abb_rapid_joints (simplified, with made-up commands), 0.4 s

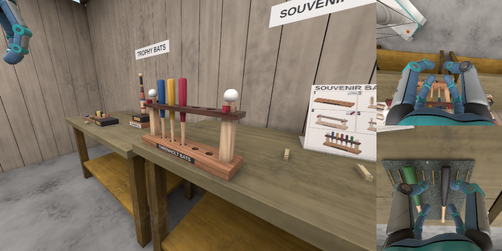R joints 100 118 -138 56 -53 74 -51, 152 -810 108, -2 6 -100, -100 9 2, 59, tips 0 -36 124, 36 0 123, 0 36 123, -36 0 123. L joints 102 64 -71 96 -71 99 147, 465 233 290, 3 -1 -100, -1 100 -1, 28, tips 0 20 123, 21 0 123, 0 -21 123, -21 0 123. Torso joints 394. Base. Head -12 15. Camera 168 -20 235, 94 -20 -26, -21 -98 0
T_ROB_R: MoveAbsJ [100.1,117.6,-137.8,55.7,-53.2,74.2,-50.8], v10, fine, tool0;
T_ROB_R: g_MoveTo 58.6;
T_ROB_R: Set_thumb [0.0,-36.0,123.6];
T_ROB_R: Set_index [35.8,0.0,123.3];
T_ROB_R: Set_middle [0.0,36.0,123.3];
T_ROB_R: Set_ring [-35.7,0.0,122.9];
T_ROB_L: MoveAbsJ [101.8,63.6,-70.8,96.3,-70.8,99.3,147.3], v10, fine, tool0;
T_ROB_L: g_MoveTo 27.6;
T_ROB_L: Set_thumb [0.0,20.3,122.9];
T_ROB_L: Set_index [20.5,0.0,122.9];
T_ROB_L: Set_middle [0.0,-20.7,123.0];
T_ROB_L: Set_ring [-21.0,0.0,123.3];
Set_torso [394.5];
Set_base [0.0,0.0,0.0];
Set_head [-12.1,15.0];

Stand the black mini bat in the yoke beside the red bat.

T_ROB_R: MoveAbsJ [83.7,106.3,-147.8,47.0,-25.8,68.2,-63.3], v200, fine, tool0;
T_ROB_R: g_MoveTo 59.1;
T_ROB_R: Set_thumb [0.0,-36.1,123.6];
T_ROB_R: Set_index [36.0,0.0,123.3];
T_ROB_R: Set_middle [0.0,36.6,123.2];
T_ROB_R: Set_ring [-35.9,0.0,122.9];
T_ROB_L: MoveAbsJ [101.8,63.6,-70.9,96.4,-70.8,99.3,147.3], v10, fine, tool0;
T_ROB_L: g_MoveTo 27.7;
T_ROB_L: Set_thumb [0.0,20.2,123.4];
T_ROB_L: Set_index [20.2,0.0,123.1];
T_ROB_L: Set_middle [0.0,-20.6,123.1];
T_ROB_L: Set_ring [-21.4,0.0,123.4];
